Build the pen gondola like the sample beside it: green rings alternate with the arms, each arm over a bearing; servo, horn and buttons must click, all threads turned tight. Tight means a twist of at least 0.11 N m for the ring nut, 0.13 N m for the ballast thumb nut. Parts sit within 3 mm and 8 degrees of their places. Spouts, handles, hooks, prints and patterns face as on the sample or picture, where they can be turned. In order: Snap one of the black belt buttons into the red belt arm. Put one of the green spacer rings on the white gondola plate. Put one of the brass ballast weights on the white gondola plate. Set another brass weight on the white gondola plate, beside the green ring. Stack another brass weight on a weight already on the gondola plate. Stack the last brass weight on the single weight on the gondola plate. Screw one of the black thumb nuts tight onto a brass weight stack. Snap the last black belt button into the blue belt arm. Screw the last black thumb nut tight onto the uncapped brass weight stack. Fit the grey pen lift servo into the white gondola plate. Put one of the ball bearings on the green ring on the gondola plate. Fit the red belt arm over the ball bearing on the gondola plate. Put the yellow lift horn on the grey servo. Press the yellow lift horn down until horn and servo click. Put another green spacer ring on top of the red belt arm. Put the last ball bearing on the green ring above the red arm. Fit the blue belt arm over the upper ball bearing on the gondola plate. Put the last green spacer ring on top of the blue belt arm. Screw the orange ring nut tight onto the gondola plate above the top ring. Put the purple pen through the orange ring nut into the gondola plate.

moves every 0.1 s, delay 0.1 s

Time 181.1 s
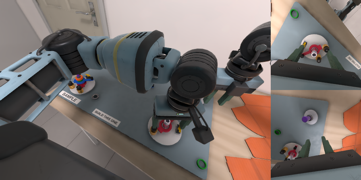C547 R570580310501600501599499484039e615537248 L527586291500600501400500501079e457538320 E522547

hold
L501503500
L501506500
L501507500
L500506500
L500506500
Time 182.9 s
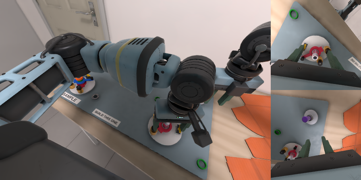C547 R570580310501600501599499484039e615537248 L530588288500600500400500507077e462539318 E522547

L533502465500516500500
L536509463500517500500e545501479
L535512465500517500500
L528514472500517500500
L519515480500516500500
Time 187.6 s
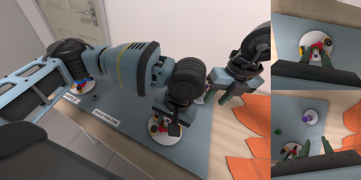C547 R570580310501600501599499484039e615537248 L528593295500600500415500552034e455543320 E522547

hold
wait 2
L500497500
L500483500
L498469501
L485466508
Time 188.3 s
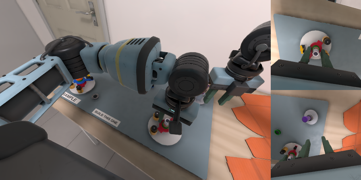C547 R570580310501600501599499484039e615537248 L527586295500600500415500552034e455540320 E522547

L469472516500499500512
L457483522e453492506
L453492524e449495503
L452499525
L452502525500499500500
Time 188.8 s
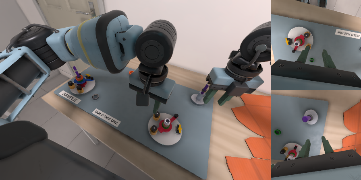C547 R570581310501600501599499484039e615538248 L506579307501600501414500552046e431537322 E522547

L451505525
L451505525500499501500
L452507524
L453508524500499500500
L453511525e453503480
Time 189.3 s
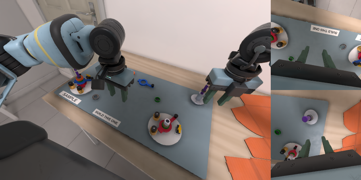C547 R570581310501600501599499484039e615538248 L479582320500600500413500550046e403542316 E522547

L453513525500499500500
L454515524
L456518522
L466522517500499501500
L478522511
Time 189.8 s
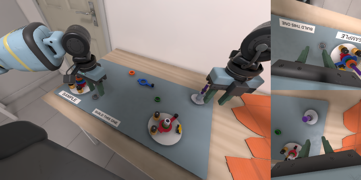C547 R570580310501600501599499484039e616537248 L456591331500600500413500549046e384544304 E522547

L490514505
L497505502
hold
hold
hold
L500505500500499499500
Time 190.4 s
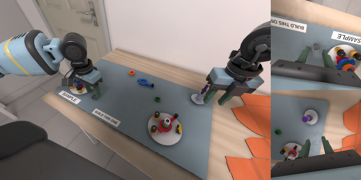C547 R570580310501600501599499484039e615537248 L453594333500600500413500549046e383545303 E522547

L500510500
L500514500
L500514500500500500481
L500508500
hold
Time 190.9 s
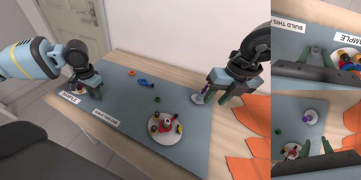C547 R570580310501600501599499484039e615537248 L453600333501600500412500548032e382547302 E522547

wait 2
L500499500500500500493
L501497499
L503485498
L508473496
L521469490500499501504e515488513
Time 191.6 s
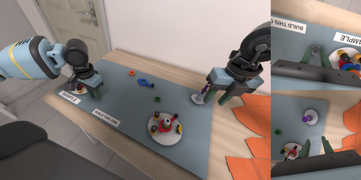C547 R570580310501600501599499484039e615537248 L454596332501600500412500548031e383545303 E522547

L533471483
L541476480500499500500
L543482478500498500500
L544487477
L545490477500499500500e541491519
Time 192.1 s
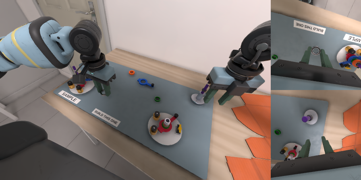C547 R570580310501600501599499484039e615537248 L473582322500600501411499545031e401541314 E522547

L546493477
L546494477500499499500
L546496476500498499500
L546497476
L546499477500499500500
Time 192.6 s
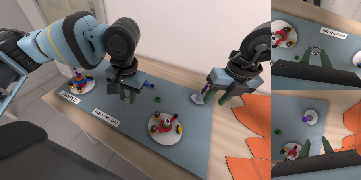C547 R570580310501600501599499484039e615537248 L498579310500600501410500543031e426538322 E522547

L546500477500499500500e550495502
L546501477e550493498
L544503477500499499500
L536507481500498499500
L526509486
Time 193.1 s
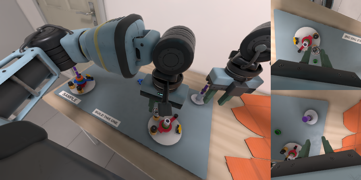C547 R570581310501600501599499484039e615538248 L523581298500600501409500542031e452537321 E522547

L514505493
L505502498500500500500
hold
hold
L499503501
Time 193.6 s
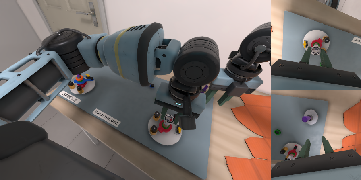C547 R570581310501600501599499484039e615538248 L528583295500600501409500541031e456538320 E522547

L498507502
L498509501
L499509500
L500509500
L500511500
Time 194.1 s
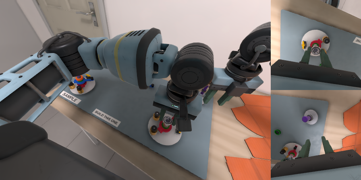C547 R570581310501600501599499484039e615538248 L528586295500600501409500541031e456540320 E522547

L500513500
L500513500
L500510500
L500506500500500500510
L500502500500500500508
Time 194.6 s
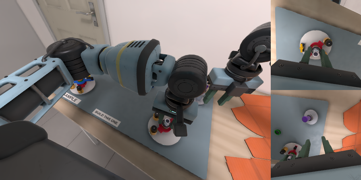C547 R570581310501600501599499484039e615538248 L528593295500600501409500541034e455544320 E522547

hold
L500499501
hold
hold
L500497500
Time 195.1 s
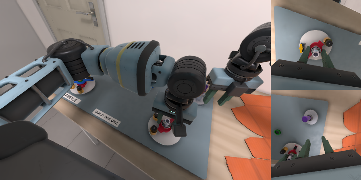C547 R570581310501600501599499484039e615538248 L528592296500600501409500541039e455544320 E522547

L500483500
L499470503500498500500
L494475521500492500500e489483502
L488488541500485500520
L486499552500482500500
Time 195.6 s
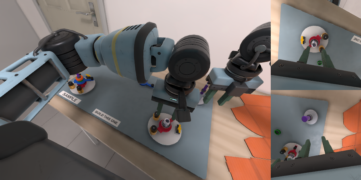C547 R570581310501600501599499484039e615538248 L525583305500600501404500530042e451538321 E522547

L486504554500481500500
L486507553500481500500
L486508552500482500500
L486510552500482500500
L486511553501481500500e492502501
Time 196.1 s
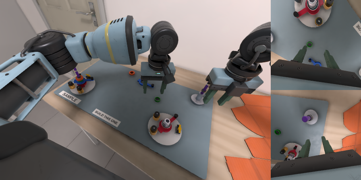C547 R570581310501600501599499484039e615538248 L517586333500600500400500495059e442541322 E522547

L486512552501481500500e494501500
L487513550501482500500
L489514541501482500500
L492515530501483500500
L496509516501489500500
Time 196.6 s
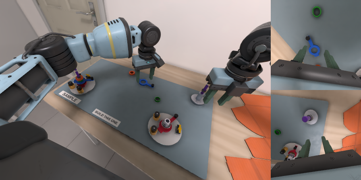C547 R570581310501600501599499484039e615537248 L510593357500600500408500462059e442543322 E522547

L499503505
hold
hold
L501506500499501500500
L501512500499502500500
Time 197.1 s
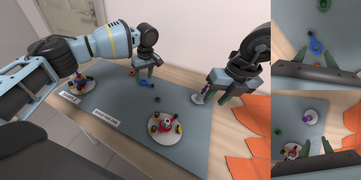C547 R570581310501600501599499484039e615537248 L510595358500600500409500459059e442544322 E522547

L501515500
L501514500500500499475
L501509500
L500502500500500500500
hold
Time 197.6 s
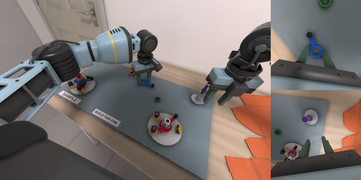C547 R570580310501600501599499484039e615537248 L511600358500600500408500460044e442547322 E522547

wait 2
L500497499
L501484496500503500500
L502470491500507500500
L506465478500510500500e498480501
L510468463500511500500
